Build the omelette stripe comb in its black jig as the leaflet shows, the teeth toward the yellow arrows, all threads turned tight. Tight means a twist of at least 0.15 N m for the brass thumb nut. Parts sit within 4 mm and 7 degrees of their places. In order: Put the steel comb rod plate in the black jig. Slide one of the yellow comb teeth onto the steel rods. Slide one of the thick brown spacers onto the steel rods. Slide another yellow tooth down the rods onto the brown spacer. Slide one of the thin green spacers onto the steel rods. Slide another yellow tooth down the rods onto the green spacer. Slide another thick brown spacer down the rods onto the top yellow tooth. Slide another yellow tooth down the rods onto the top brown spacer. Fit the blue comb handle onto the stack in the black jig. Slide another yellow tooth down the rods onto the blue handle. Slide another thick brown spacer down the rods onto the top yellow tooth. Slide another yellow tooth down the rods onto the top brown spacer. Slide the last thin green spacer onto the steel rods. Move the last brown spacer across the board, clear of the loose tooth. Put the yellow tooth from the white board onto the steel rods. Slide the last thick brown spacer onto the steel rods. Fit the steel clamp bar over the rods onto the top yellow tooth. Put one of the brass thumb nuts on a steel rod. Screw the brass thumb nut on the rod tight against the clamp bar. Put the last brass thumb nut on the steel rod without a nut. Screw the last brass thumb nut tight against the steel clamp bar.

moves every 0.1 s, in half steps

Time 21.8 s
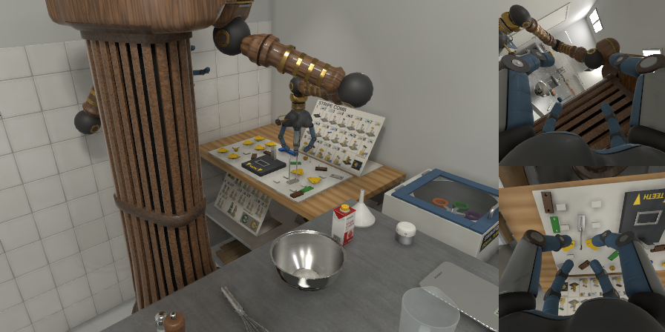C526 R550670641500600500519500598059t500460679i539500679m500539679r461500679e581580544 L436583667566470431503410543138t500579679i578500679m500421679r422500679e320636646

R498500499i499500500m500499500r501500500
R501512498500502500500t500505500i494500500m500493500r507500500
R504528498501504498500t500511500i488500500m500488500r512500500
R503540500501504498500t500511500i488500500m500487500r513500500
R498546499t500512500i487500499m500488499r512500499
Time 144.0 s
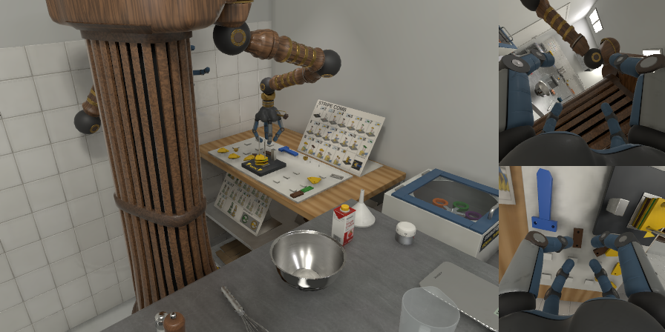C526 R521688716500600499401499489053t500464678i537500678m500536679r463500679e577577638 L436583668566470431503410543138t500579679i578500679m500421679r422500679e319636646

R507556521
R502538507
R500522497
R500510497
R501502498
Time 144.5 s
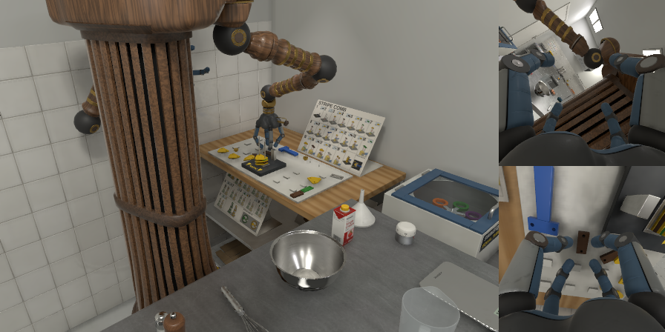C526 R522698719500600500401500488053t500464678i537500678m500536679r463500679e573583640 L436583668566470431503410543138t500579679i578500679m500421679r422500679e319636646

hold
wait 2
R500500497
R498504496500498500500
R498506496
R500508497
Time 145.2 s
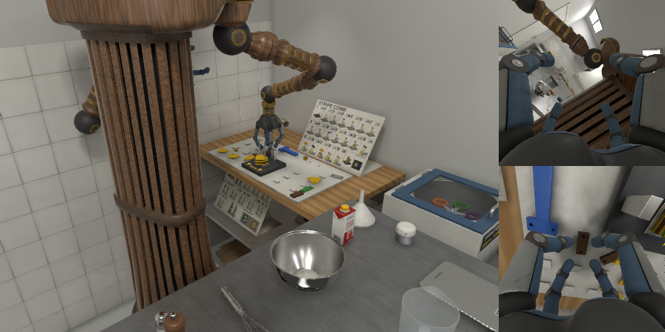C526 R522699719500600500401500487053t500464678i537500678m500536679r463500679e573584640 L436583668566470431503410543138t500579679i578500679m500421679r422500679e319636646

R501508496
R501508496
R500508497
R500508497
R500508497
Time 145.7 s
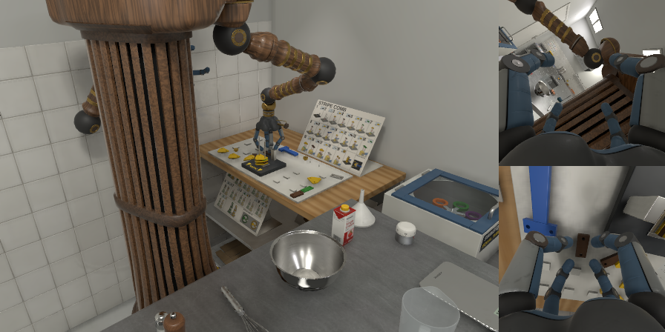C526 R522702719500600500401500487053t500464678i537500678m500536679r463500679e572585640 L436583668566470431503410543138t500579679i578500679m500421679r422500679e319636646

R500508497
R498508499
R501508498
R501508498
R500508497
